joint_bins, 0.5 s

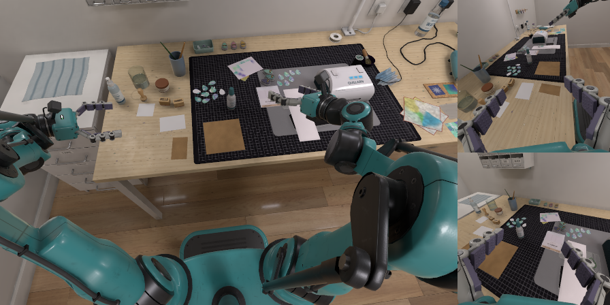R joints 30 4 138 61 60 121, 539 -251 973, 82 39 -42, 32 -92 -24, 116. L joints 40 31 134 67 109 85, 509 289 950, 31 -88 -37, -93 -36 6, 116. Torso joints 24. Camera 39 -7 1513, 48 -6 -88, -12 -99 0

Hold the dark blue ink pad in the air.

128 128 128 128 128 128 255 106 117 119 109 111 73 139 128
